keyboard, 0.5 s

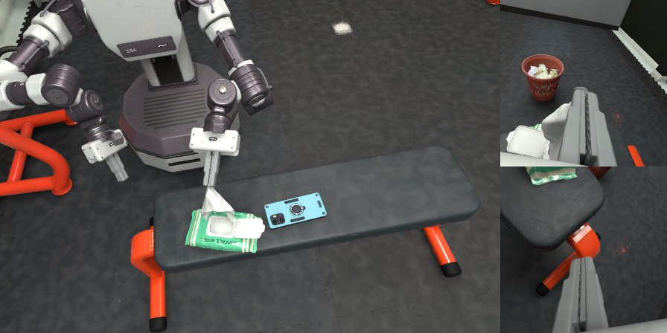R -409 791 459, 28 78 -57, -32 -48 -82, 0. L -139 660 356, -14 34 -93, -99 0 15, 2. Camera 1301, -6 85 53, 100 7 0

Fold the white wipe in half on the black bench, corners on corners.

L> d27 f4 w17 k1 q6 x1
